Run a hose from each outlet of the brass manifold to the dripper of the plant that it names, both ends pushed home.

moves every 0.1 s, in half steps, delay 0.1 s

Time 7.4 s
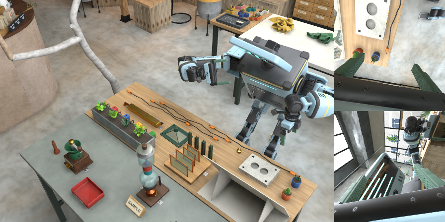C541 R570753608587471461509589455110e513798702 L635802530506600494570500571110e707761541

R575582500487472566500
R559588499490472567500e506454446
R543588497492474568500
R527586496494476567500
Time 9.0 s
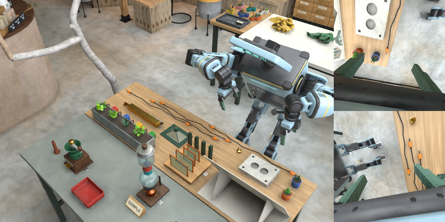C541 R572802603526597505432521430110e525765668 L635802530506600494570500571110e707761541

R468498493500498529500
R473496495500500524500
R478494495501500522500
R483496497501500517500
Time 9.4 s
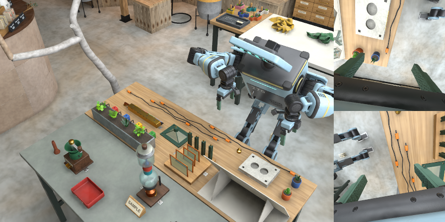C541 R565802601502600506429505430110e528760665 L635802530506600494570500571110e707761541

R488498497501500511500
R492498497499500507500
hold
R500500500501500502500
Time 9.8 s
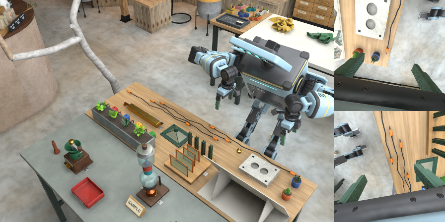C541 R562802600494600506429500430110e530758664 L635802530506600494570500571110e707761541

hold
hold
R494520507507500506460 L506520493492500493460
R487544515515500513460 L514544487484500485460e495500498
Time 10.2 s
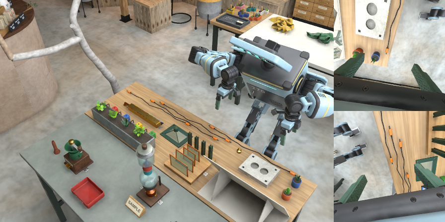C541 R562802600493600507429500430110e530758664 L635802530507600494570500571110e707761541

R481564520521500521460 L520564482479500479460e489504496
R477574522525500526460 L524574475475502474460e483510492
R476580525528500527460e520504466 L526580475474502473460e475514490
R475580523528500527465e522502463 L524580475472500473468e472514491
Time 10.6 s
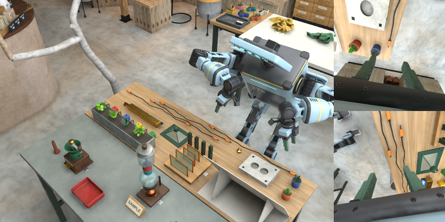C541 R558816605478595523429500430056e531761659 L640816525523595477570500571053e704763540

R476582525526500527500e527504459 L525582477472500473500
R478584524525500526500e529512453 L523584478475500474500
R480586518524500522500e526522452 L520588482478500477500
R486586513519500517500 L514586487481502483500
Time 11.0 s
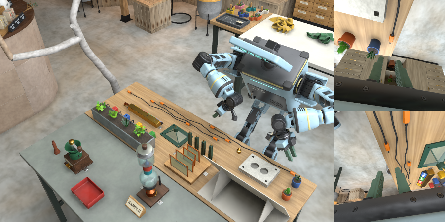C541 R554832610462584539429500430028e536762651 L644832521539584462570500572028e697766538

R491570509512500512500 L507570492485502487500
R495550504506500508500 L505550497492500493500
R498526501503500505500 L504524498496500497500
L502508499
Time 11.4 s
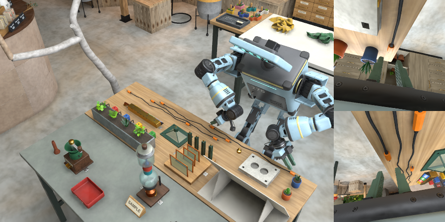C541 R551848612454575547429500430028e539770643 L647848519548574453570500571028e689773536

hold
hold
R496516502 L501514497
R495532503 L505530491
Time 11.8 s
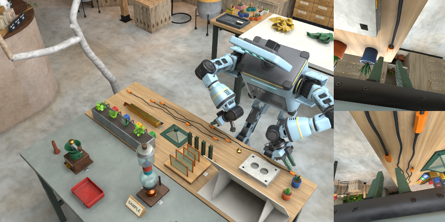C541 R551848612453575547429500430028e540771642 L647848519548574453570500571028e689773536

R494540501500498500500 L506536490
R496538500 L506534493500498500500
R498532501 L503528496
R500524500 L502522499
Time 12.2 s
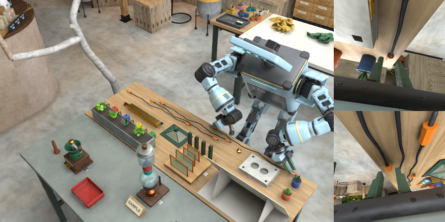C541 R550856612453574547429500429028e539775641 L648856517548574453570500572028e688777535

R500516500 L500516500
R502512499 L500510500
L500506500
hold
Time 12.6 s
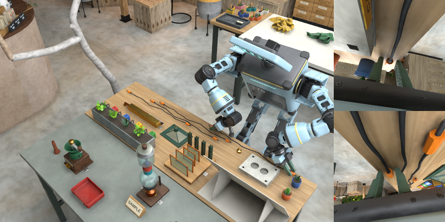C541 R550859612452574547429500429028e539778640 L648858517548574453570500572028e687779535

hold
R500502500499500498472 L500506500501500502472
hold
hold
hold
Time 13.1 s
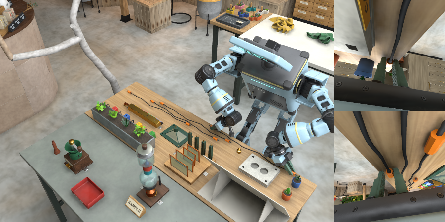C541 R551859612453575547430500429015e539778641 L648858517548574453570500572015e687779535

hold
hold
R500488496497500499500 L496492500502500504500
R506462490495502498500 L491466504505500506500
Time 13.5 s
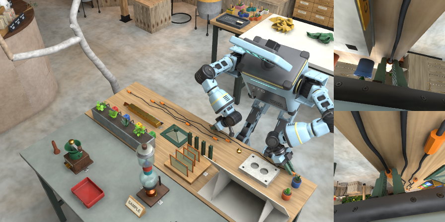C541 R551859612453575547429500429014e539778641 L648858517548574453569500572015e687779535

R508436489488504494500 L483438515507498510500
R506422495485506492500 L474420525509496514500e518460509
R499422503481508489500e480444551 L461420538511494519500e510454511
R488430512477508489500 L446430550514494520500
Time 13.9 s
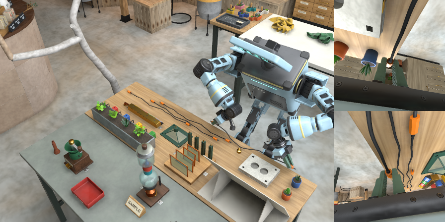C541 R552846610458581541427497432014e537770645 L644844521542581458568502573014e691773536

R478436519475508490500 L439440558515494522500
R474442524476508487500 L434446562516494524500
R472444524476510487500 L434446562516494524500
R472444524474510488500 L434446562516494524500
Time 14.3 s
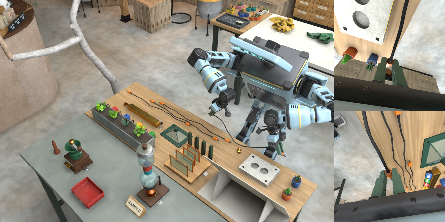C541 R547832614468591528423492437014e530761661 L630832534529591469564506576014e689767538

R472444524474508488500 L434448562516494524500e476476511
R474444524476508487500 L432448563516494524500e474470515
R473446522476510487500 L430448562516494524500
R469452519474510488500e477522582 L428454558516494525500
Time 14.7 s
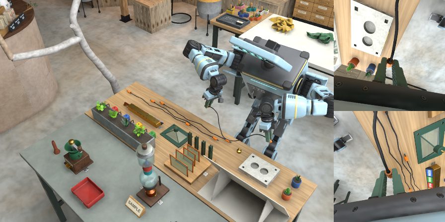C541 R541820619479597512418489445014e523758681 L616820547513597480560508580014e684761540

R465462514474510488500e477532577 L421464553516494525500
R461474505473510486500e481536567 L411474546516494525500
R457480498472510487500e482542561 L405482543517494527500
R454486495472510487500e486544555 L403488537517494527500
